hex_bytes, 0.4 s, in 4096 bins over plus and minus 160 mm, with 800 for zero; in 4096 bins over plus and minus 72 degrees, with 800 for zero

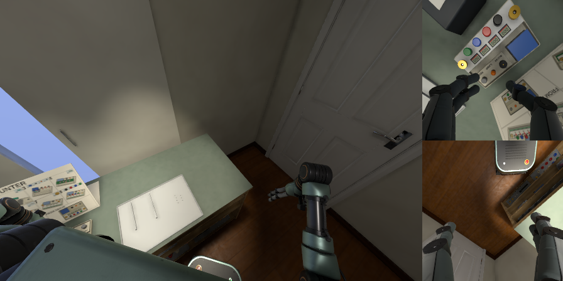R 348 650 248, 0 100 0, -97 0 23, 126, tips 0 -75 146, 12 74 147, -12 74 147. L -715 746 156, 2 100 0, -95 2 30, 45, tips 0 32 146, 12 -30 146, -12 -31 147. Base. Head 14 46. Camera 1664, 0 72 69, 100 0 0

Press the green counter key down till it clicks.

done
